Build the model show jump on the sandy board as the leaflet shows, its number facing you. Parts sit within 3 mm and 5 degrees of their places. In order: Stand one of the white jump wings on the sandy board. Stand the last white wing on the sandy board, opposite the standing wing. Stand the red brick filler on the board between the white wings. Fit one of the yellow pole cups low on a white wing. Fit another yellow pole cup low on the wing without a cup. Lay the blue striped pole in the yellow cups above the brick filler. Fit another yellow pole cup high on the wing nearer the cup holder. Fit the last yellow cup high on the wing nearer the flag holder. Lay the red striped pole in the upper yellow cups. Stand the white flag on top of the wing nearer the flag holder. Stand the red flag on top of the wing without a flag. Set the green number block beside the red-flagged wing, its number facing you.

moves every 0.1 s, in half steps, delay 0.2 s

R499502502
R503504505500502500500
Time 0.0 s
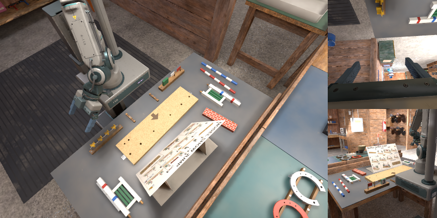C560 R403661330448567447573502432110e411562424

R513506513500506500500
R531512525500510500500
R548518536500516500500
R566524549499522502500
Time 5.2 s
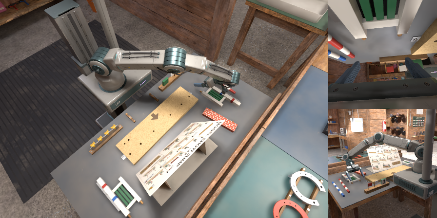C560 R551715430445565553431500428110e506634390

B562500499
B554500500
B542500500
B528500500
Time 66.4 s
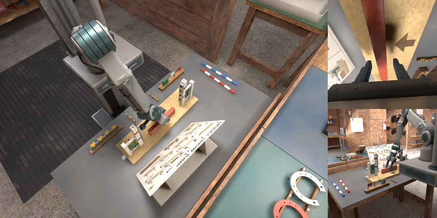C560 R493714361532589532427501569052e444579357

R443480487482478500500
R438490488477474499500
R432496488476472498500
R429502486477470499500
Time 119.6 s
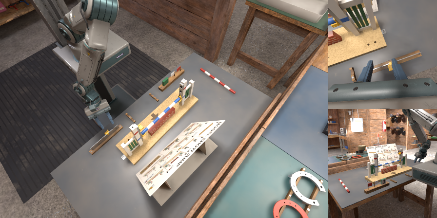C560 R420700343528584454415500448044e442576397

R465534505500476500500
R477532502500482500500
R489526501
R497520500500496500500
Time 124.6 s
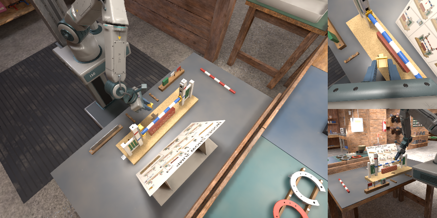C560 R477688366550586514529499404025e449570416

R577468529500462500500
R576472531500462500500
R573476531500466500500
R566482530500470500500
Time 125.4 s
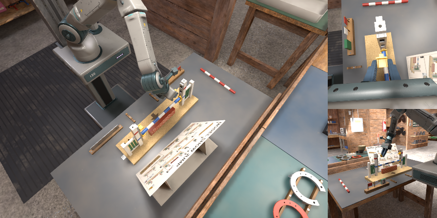C560 R507678378536586535571499429025e455574423

hold
hold
hold
hold
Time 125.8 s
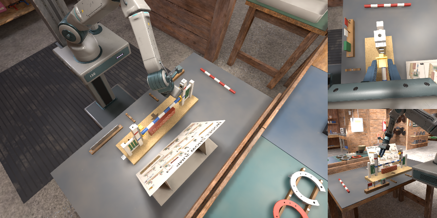C560 R510678380535586536573499432025e456575424

R502500504
R505500507502500501500
R510500510
R510500513503500500500
R510498513
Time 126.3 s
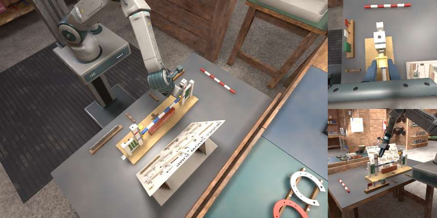C560 R511678380535586537573499432025e456575425

R508500512
R507504511
R504508508
R499510504
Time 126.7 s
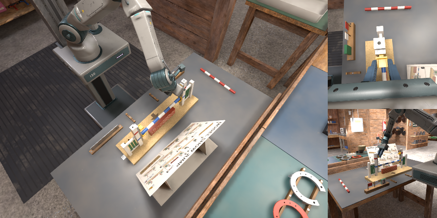C560 R513678383535586538573500432025e457575425

R497512500
R496514499
R497510500
R497506500
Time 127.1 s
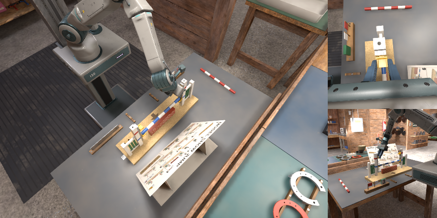C560 R514680383535586538573500432025e457576425

hold
hold
hold
R496500502500502500519
hold
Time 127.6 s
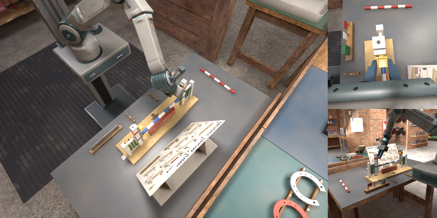C560 R514681383535586538573500432025e458577425

R499500502500500500500
R499502502
R497500500
R493494496
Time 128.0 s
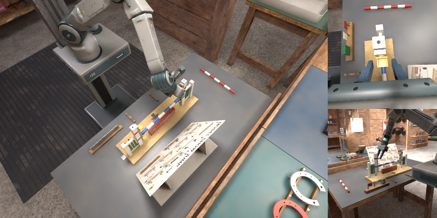C560 R513681383535586538573500431044e458577425

R489486491
R487478484
R499474476497502497500
R518474468495506493500
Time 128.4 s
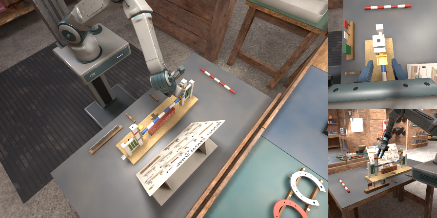C560 R512679382535586538573500432044e457576425

R547482468493510489500e517530483
R575490468491514485500e524540486
R597498479491518482500
R610502489491522480500
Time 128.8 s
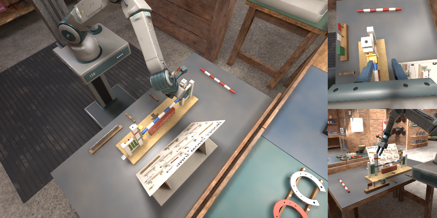C560 R518675375541585533569494428044e456576423

R614506503492526478500
R615508517493528477500
R614510528496530479500
R610512536498530480500
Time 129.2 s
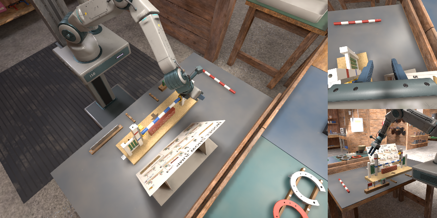C560 R541675373556580521556482419044e461582424

R604514541500532482500
R595516544502534481500
R583516550505536484500
R568518553509536486500
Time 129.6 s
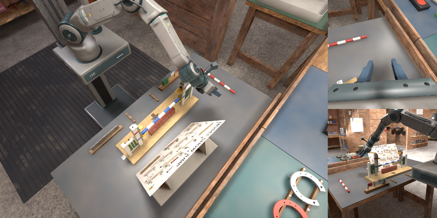C560 R563677380569572507535476410044e465588430

R548522555509538489500e524544540
R531524557510538490500e520538542
R516526560514536493500e516530541
R505528561517536495500e512526536
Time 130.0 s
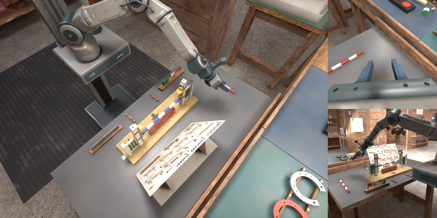C560 R576681390575566493509480402044e469594438

R495532563517536498500
R490540566517534501500
R486542568519534505500
R484544570521532506500
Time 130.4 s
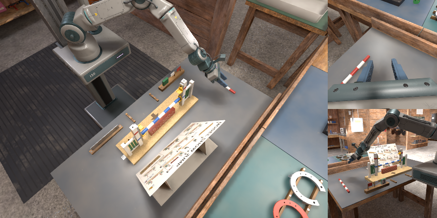C560 R578687402573566482483491402044e471596449

R484540570521532506500
R482542576521530509500
R485538575522530511500
R486538574524528512500
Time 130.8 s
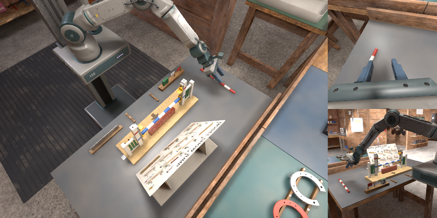C560 R576695416565572476461504408044e471596450

R485542575523528513500
R484544577523526516500
R485542575523524516500
R486544568523522516500
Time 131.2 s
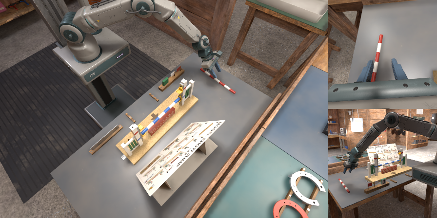C560 R574702430553581476443513419044e472599444

R489542558519518515500
R493540543514514511500
R497534526509508508500
R497526513
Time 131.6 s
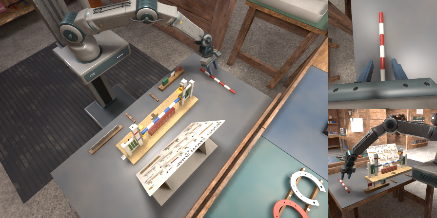C560 R573711443540590481430517431044e474608443

R499516504
hold
hold
R496500502
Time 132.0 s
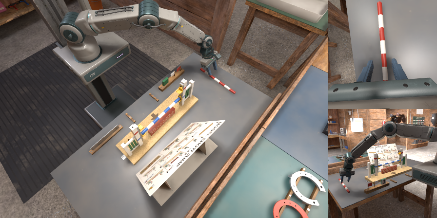C560 R573715445538591483428518433044e476614443

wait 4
R494500501
hold
hold
hold
R496506502500500500488
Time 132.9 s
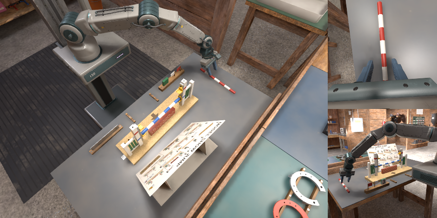C560 R573715445538591483428518433044e476614443

R499512502
R500524500
R503530500500502500500
R503532500
R503532500
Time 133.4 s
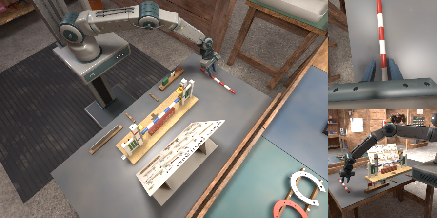C560 R573718445538591483428518433032e476616443

R501528498
R501524498
R498518499
R497512500
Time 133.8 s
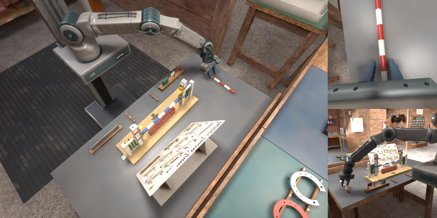C560 R575724444537591483427517434032e477624444

R497506500
hold
hold
hold
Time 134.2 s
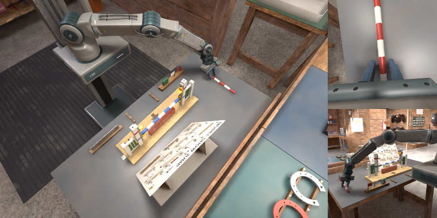C560 R575727444538591483427518434032e477627444

R496500502500500500468
hold
hold
R494500501
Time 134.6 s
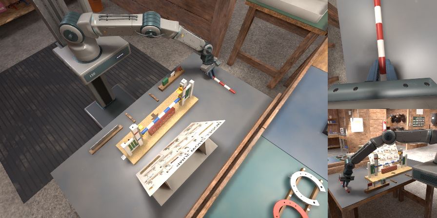C560 R575727444537591483427518434015e477627444

R494496501
R494492501
R494482501
R490472497501502498500
R483456489501508498500
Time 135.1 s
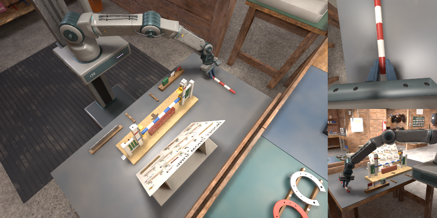C560 R575726444537591483427518434014e477627444

R472442477500514497500e495446481
R460430467498522499500e486428479
R449424455500528497500
R441420449500532497500
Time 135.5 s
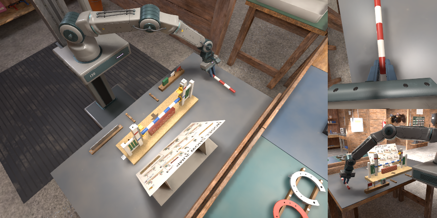C560 R573719441537591482424519438014e476616443

R436418445500534497500
R436418445498534499500
R437418444500534497500
R439418445500534497500
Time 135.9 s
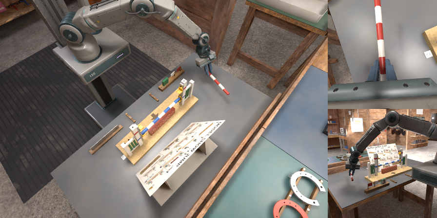C560 R562703431535590474413521455014e470595442

R438416447500532497500
R438418447498532499500
R436418445498532499500e459448477
R435420444500534497500e459452477
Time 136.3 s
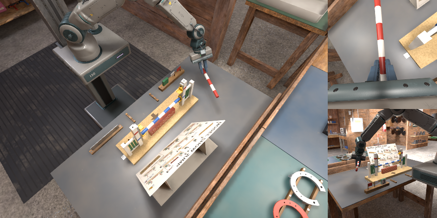C560 R550686420530590467406523476014e461578441

R432424444498534496500e458454479
R429432445498534496500
R423444442500536497500
R419460441500538497500
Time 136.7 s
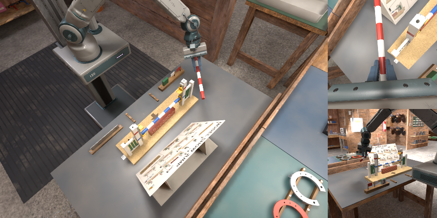C560 R539671410524589462403525496014e450565439

R413478442500538497500
R413496442498538496500
R413510439500540497500
R414520435500540497500
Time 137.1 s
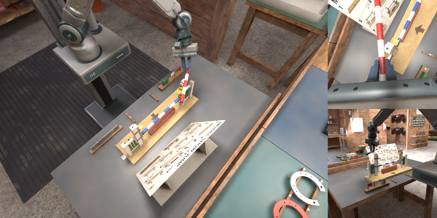C560 R521661396515589456407527523014e441556438

R414524432500538497500
R415526433498536496500
R421524438498534496500e509512466
R436524448500528497500
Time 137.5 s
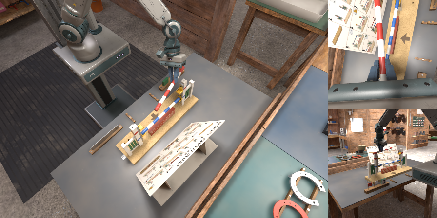C560 R506663385506588454415529545014e438554437

R456524459500522497500
R474522471500514500500
R490518484
R501512493
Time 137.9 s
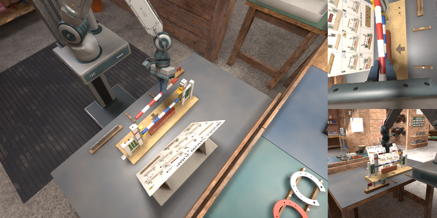C560 R492669372497588453429531563014e437554433

hold
R499502502498500499500
R497500503
hold
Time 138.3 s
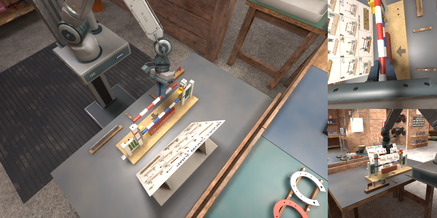C560 R491671369495588453431531565014e439556431

hold
hold
R504502495
R510506490
R518510484
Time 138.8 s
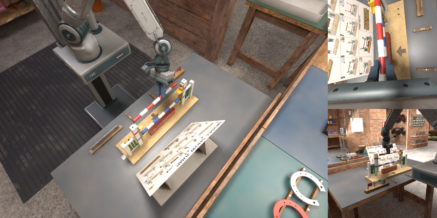C560 R491671369496588453431531565014e439556432

R521512481501500498500
R515518484
R508524491
R503526500
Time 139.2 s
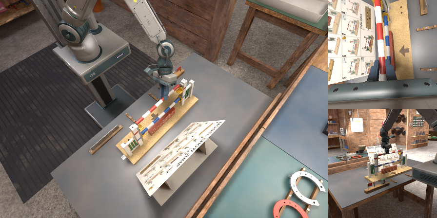C560 R494672367496588453431531565014e442558429

R500524503
R499520502
R497514500
hold
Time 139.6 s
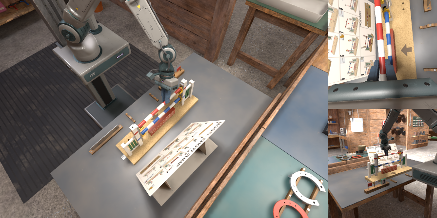C560 R496678365496588454431531565014e445562428

R497502503
hold
hold
hold
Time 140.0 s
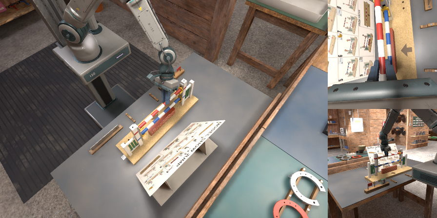C560 R496679365496588453431531565014e446563428

R497502500500500500518
hold
hold
hold
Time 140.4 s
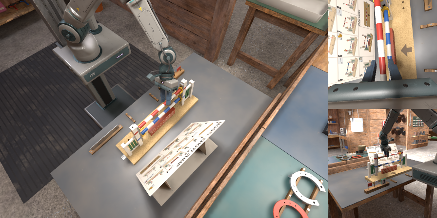C560 R496680365496588453431531565032e446563428

R499496504
R499492507
R498484512
R499478517
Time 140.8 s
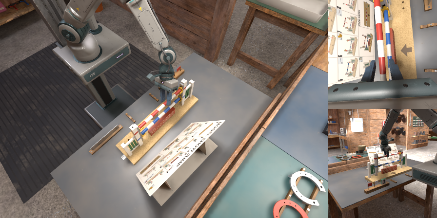C560 R496679365496588454431531565032e446563428

R498474527501504498500
R501478537503510497500
R502488548505518494500
R502500558506526492500
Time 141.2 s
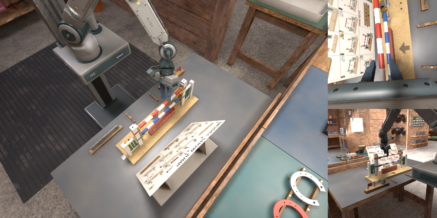C560 R496675368496589454432531566032e444560430

R503508562509532492500
R505512563509536492500
R506516562509536492500
R509520562509536489500
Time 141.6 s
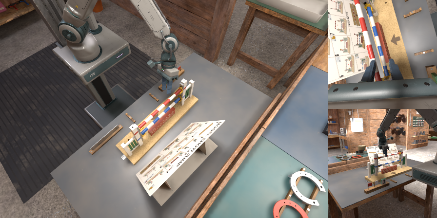C560 R497674380492591460448530580032e443558434

R509522562510536490500
R510526560510536490500e534528522
R509530559510536490500e536532535
R509532562509534489500e536534542
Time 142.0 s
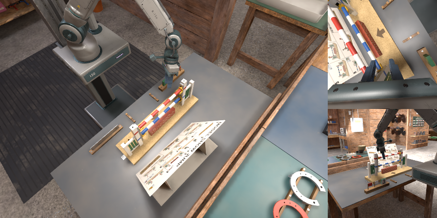C560 R499678392489595469472527592032e446560437

R506532562509536489500e532532537
R506530562509536489500e531532538
R505530563510536490500e528532538
R504528565510534490500e526532541
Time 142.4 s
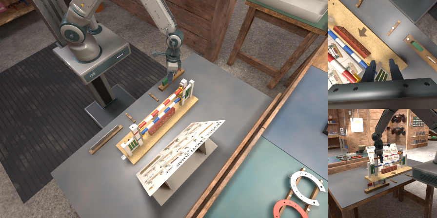C560 R501684403490597477494522597032e450564447

R504528565510536490500e524532540
R507528565508536491500e523534542
R508528563508536491500e521536540
R507528565509536489500e519534544
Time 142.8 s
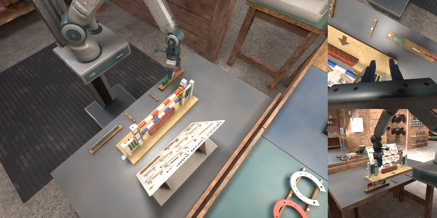C560 R503690417492599488524514596032e453568457

R505526563510536490500e517536545
R508526563510536490500e515536545
R509528562509534489500e514538543
R507530558508532491500e514540543
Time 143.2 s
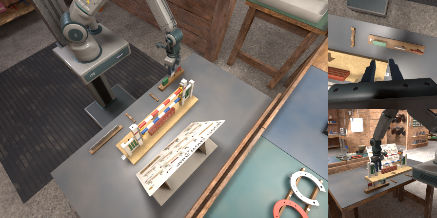C560 R505695430496600496548505588032e455572468

R505530548506526492500e517544540
R504532537505520494500e518544528
R504530524504512495500e518538512
R501524511503506497500e518530500
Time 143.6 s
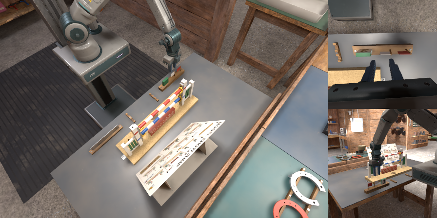C560 R506701440502600501565498576032e455578479

R499514504
R497506500
R497502500
hold
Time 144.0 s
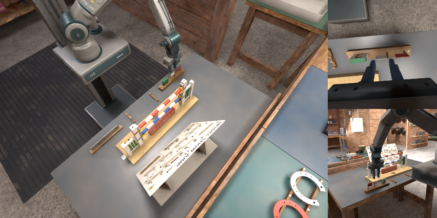C560 R507705443504600503568495573032e457583482

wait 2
R499506502500502500517
R499514502
R499524502
R499530502502500501500
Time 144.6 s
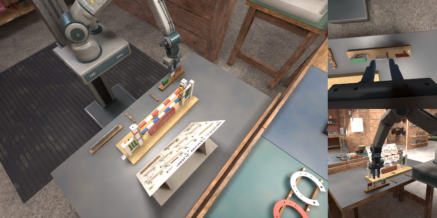C560 R507706442504600503568495573032e457583482

R499534502
R499532502
R499530502
R499526502
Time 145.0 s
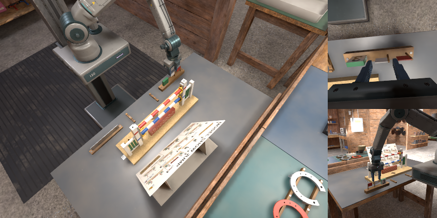C560 R507711442503600504569496573049e459586481

R499520502
R497514503
hold
hold
